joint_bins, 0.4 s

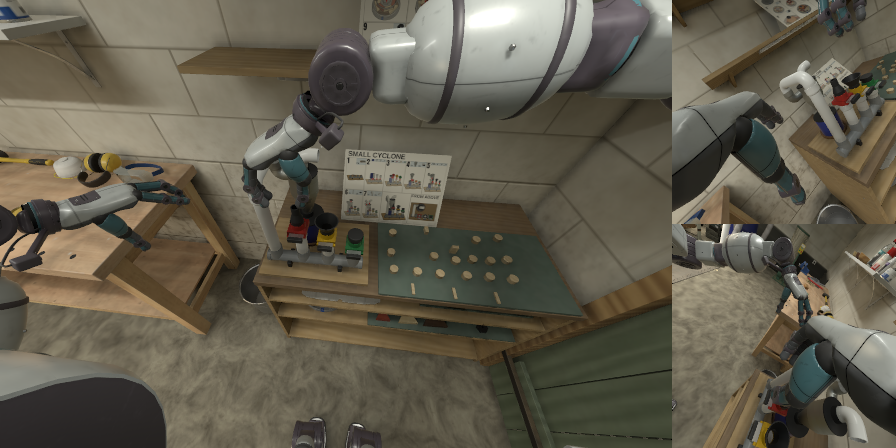R joints 115 28 -96 120 100 -46 3, 447 156 441, 1 1 -100, 1 100 1, 53, tips 22 21 153, 30 94 154, 6 95 155. L joints -13 41 46 126 87 -69 -29, 444 482 335, 36 -20 -91, -79 45 -41, 119, tips 21 14 152, 30 -130 154, 6 -130 154. Torso joints 558. Base. Camera 120 8 755, 65 7 -75, 11 -99 0

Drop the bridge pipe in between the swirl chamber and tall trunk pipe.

done
